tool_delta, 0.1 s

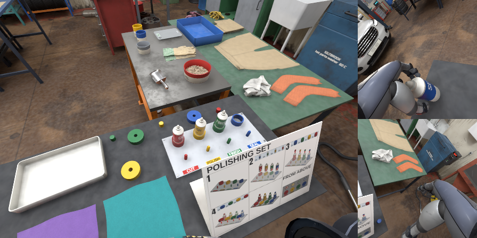R 532 241 219, 0 100 0, 53 0 85, 96, tips 15 -12 123, 21 106 124, 4 106 125, -13 107 122, -28 104 102. L -897 567 87, 0 100 0, 95 0 -32, 61, tips 15 -8 124, 24 -84 125, 6 -85 126, -10 -40 66, -21 -39 60. Base. Head -6 51. Camera 1504, 0 78 62, 100 0 0

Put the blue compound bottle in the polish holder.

R500500500 L500500500500500500492t500496500i500505500m500505500r500500500l500500500 B500500500
